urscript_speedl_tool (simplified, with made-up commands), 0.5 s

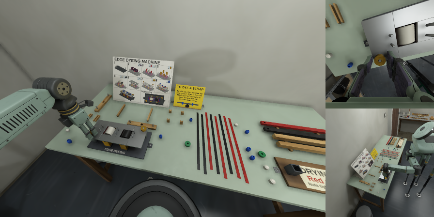R -350 454 307, 0 100 0, 89 0 -45, 37. Base. Camera 550, 0 70 72, 100 0 0

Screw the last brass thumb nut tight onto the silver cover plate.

speedl(in_tool([-0.002, 0.000, 0.001, 0.01, 0.00, -2.05]), a=5)
rq_move(176)
set_base([0.000, 0.000, 0.000])
